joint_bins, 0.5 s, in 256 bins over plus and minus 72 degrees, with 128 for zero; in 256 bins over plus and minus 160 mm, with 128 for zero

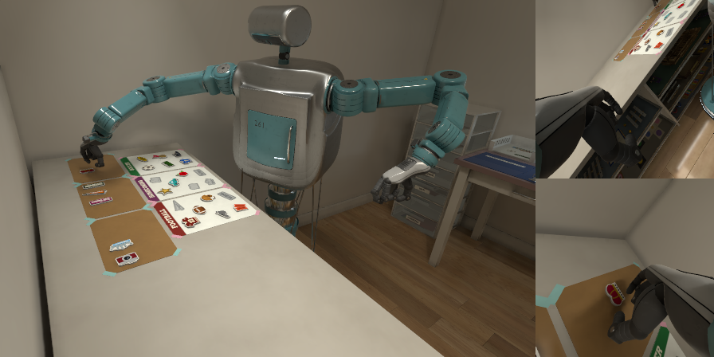R joints 62 70 -67 88 43 -89 112, 467 -572 27, 0 0 -100, -2 -100 0, 25, tips 17 19 106, 16 75 108, 6 43 74. L joints 79 125 -87 124 125 -47 -59, 273 459 132, 0 0 -100, -77 64 0, 28, tips 16 -17 107, 16 -76 107, 6 -44 75. Torso joints 261. Base. Camera 1115 546 535, -80 -44 -41, -51 86 7

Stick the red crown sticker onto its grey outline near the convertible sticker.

136 114 127 98 132 119 138 67 128 128 128 128 128 128 128 128 128 128 128 128 128 128 128 128 75 128 128 128 128 128 128 128 128 128 127 128 128 128
